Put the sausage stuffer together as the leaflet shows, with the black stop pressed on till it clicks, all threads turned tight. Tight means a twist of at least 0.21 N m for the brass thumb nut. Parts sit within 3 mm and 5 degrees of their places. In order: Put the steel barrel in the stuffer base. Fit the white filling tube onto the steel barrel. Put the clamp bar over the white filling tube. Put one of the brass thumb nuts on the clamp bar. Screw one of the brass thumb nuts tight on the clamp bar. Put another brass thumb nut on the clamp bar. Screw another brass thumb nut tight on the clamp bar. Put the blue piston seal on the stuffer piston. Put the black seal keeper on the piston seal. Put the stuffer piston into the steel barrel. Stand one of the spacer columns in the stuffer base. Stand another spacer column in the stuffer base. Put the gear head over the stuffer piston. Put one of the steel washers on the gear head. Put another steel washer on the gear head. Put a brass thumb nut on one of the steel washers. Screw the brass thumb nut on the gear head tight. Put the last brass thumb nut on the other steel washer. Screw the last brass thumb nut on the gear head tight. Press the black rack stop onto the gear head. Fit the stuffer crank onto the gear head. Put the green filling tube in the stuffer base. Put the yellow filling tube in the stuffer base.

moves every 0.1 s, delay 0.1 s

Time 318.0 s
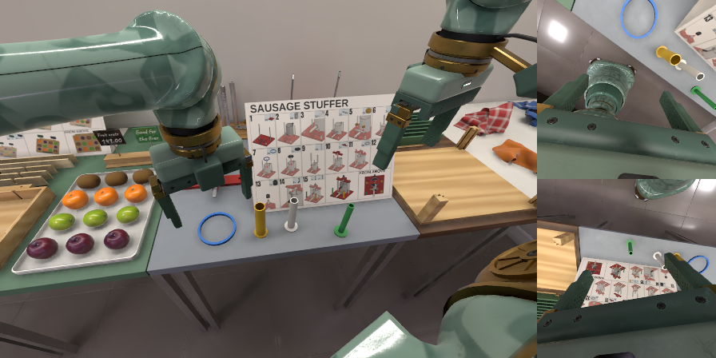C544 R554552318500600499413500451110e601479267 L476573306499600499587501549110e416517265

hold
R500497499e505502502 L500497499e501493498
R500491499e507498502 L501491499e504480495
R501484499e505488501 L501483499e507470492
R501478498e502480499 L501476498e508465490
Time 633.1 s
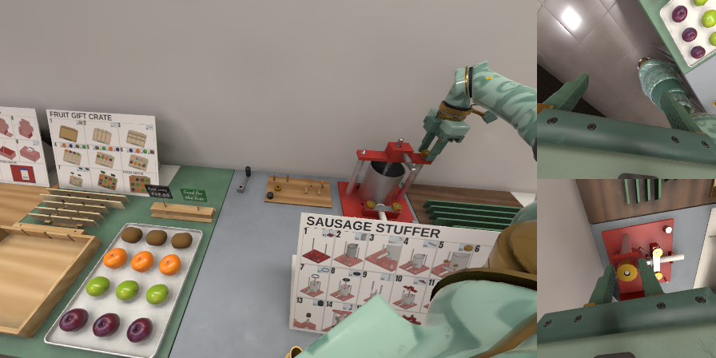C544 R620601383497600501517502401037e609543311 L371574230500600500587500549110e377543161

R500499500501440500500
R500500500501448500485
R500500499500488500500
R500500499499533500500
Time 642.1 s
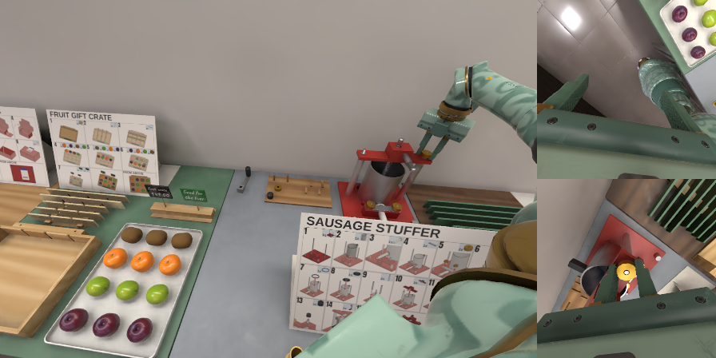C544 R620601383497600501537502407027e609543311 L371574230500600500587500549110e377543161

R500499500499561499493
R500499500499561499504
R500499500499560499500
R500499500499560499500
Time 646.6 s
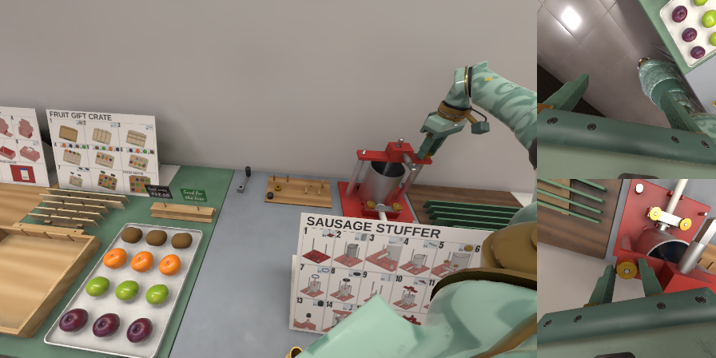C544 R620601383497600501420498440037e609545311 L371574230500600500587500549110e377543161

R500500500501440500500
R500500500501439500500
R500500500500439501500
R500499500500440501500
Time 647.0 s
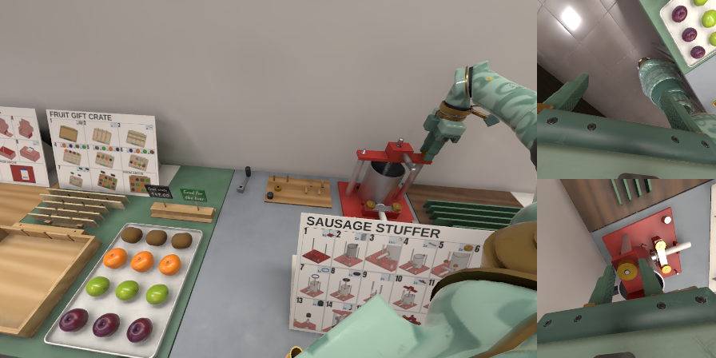C544 R620601383498600501496501400037e609544311 L371574230500600500587500549110e377543161

R500499500501440501500
R500500500501440500500
R500500499501448500485
R500499500501489500500
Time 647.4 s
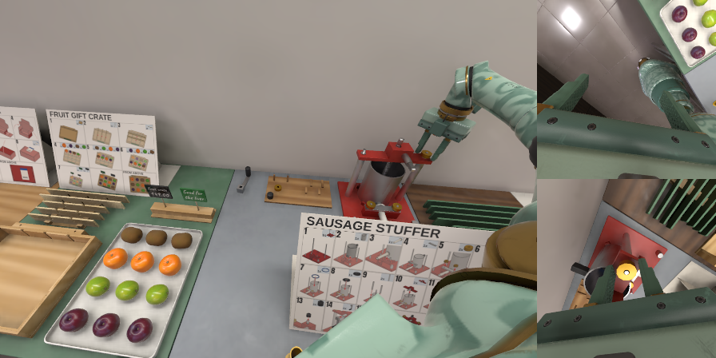C544 R620601383498600501574502432037e609544311 L371574230500600500587500549110e377543161

R501499500500534500500
R501499500499556500500e500496499
R501499500499558499500
R501499500499545499493
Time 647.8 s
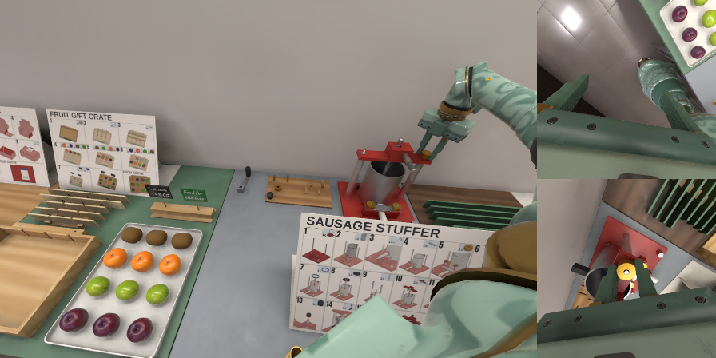C544 R620601383497600501537502407027e609543311 L371574230500600500587500549110e377543161

R501499500500530499504
R500499500500522500500
R500499500500520500500
R500499500499520500500
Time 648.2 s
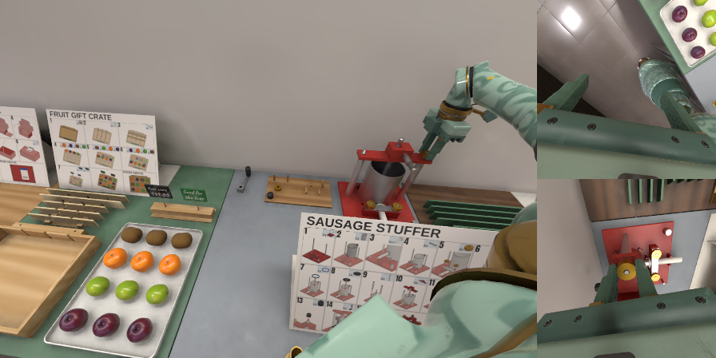C544 R620601382497600501494501400027e609543310 L371574230500600500587500549110e377543161

R500499500499523500500
R501499500499536499500
R501499500499551499500
R501499500499559499500
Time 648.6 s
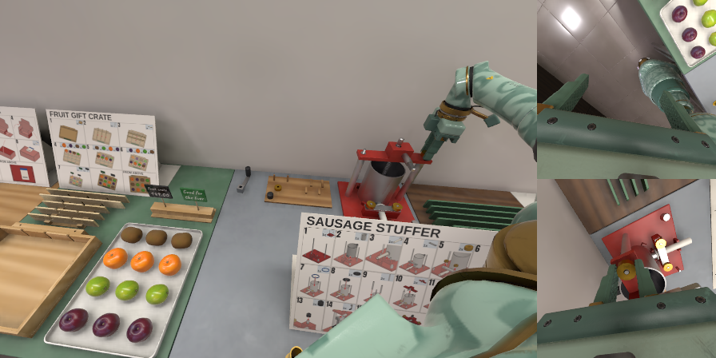C544 R620601382497600501451500413027e609544311 L371574230500600500587500549110e377543161

R501499500499560499500
R501499500499560499500
R501499501500557500500
R500500500500490500500
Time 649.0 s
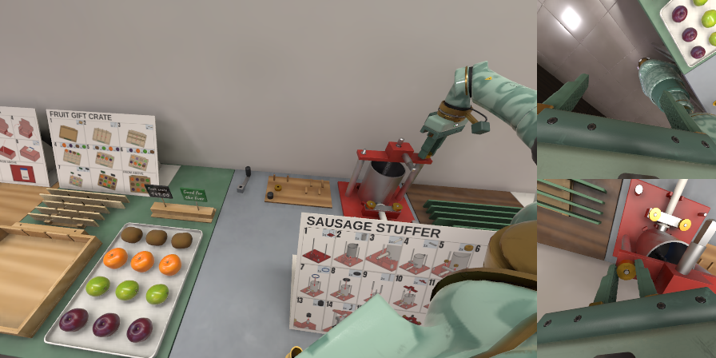C544 R620601382497600501402498480027e609544311 L371574230500600500587500549110e377543161

hold
hold
hold
hold
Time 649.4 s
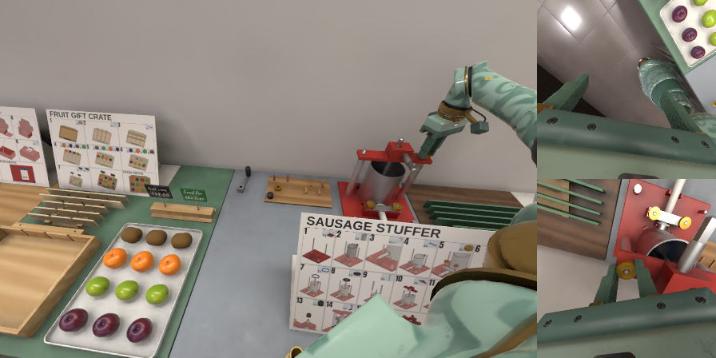C544 R619601382498600501407498462027e609544311 L371574230500600500587500549110e377543161

R501500499500500500510
hold
hold
hold
R499499500500497500500
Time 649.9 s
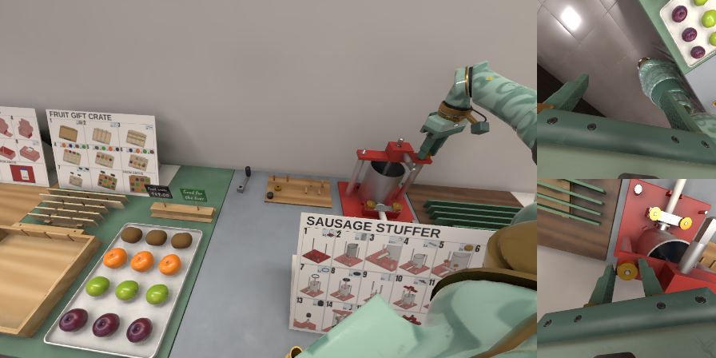C544 R620601382498600501407498462037e609544311 L371574230500600500587500549110e377543161

R499500500500481501500
R500501500500465501500
R501501499501457501500
R500500499501455500500
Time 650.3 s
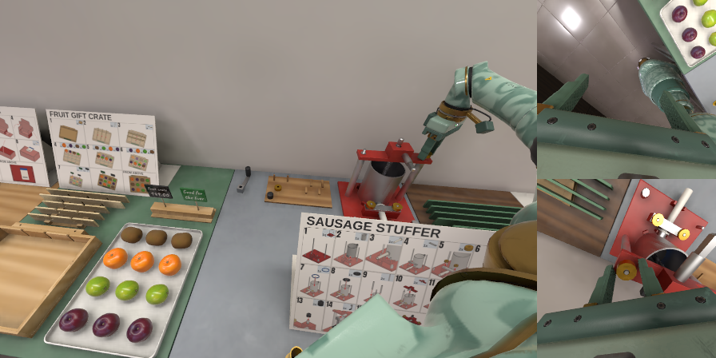C544 R620601382497600501425498434037e609544311 L371574230500600500587500549110e377543161

R500499499501455500500
R500499500500459500500
R500500500500474500500
R500500500500490500500
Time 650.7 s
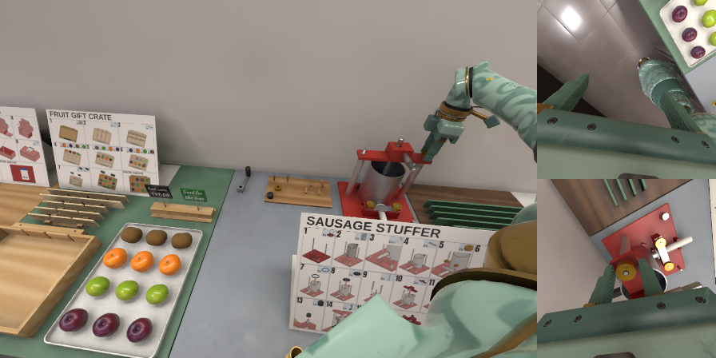C544 R620601382498600501477500403037e609544311 L371574230500600500587500549110e377543161

hold
R500499500
R500499500500500500464
hold
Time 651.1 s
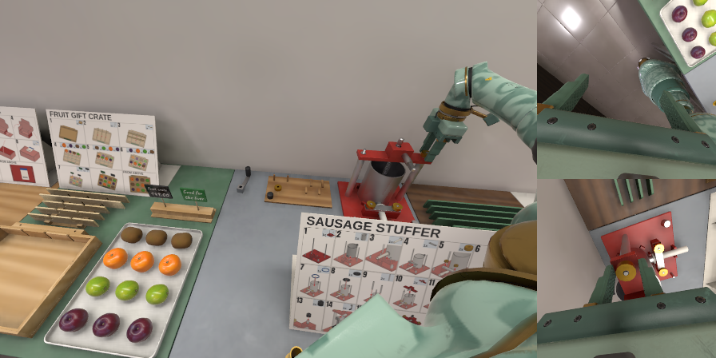C544 R620601382498600501480500402037e609544311 L371574230500600500587500549110e377543161

hold
hold
R500500499500501500500
R500500500500508500500
R500500500500515500500
